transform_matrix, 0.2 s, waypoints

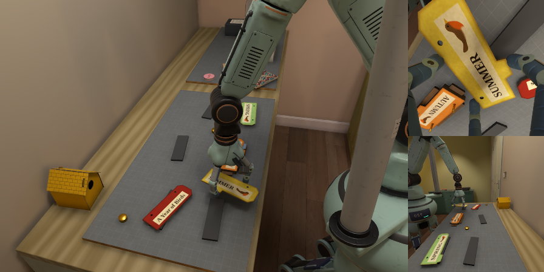R 225 311 72, -1 1 -100, 54 84 1, 90, tips 0 -56 147, 47 26 147, -44 23 146. Base. Camera -254 610 690, 70 -35 -63, -48 -88 -5
matrix: -0.843 0.538 -0.006 0.225 0.538 0.843 0.010 0.311 0.010 0.005 -1.000 0.072; gripper: 0.090; thumb: 0.000 -0.056 0.147; index: 0.047 0.026 0.147; middle: -0.044 0.023 0.146
base: 0.000 0.000 0.000

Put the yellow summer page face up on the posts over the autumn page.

matrix: -0.972 0.234 0.000 0.239 0.234 0.972 0.009 0.297 0.002 0.008 -1.000 0.072; gripper: 0.075; thumb: 0.000 -0.055 0.147; index: 0.042 0.024 0.147; middle: -0.042 0.024 0.147
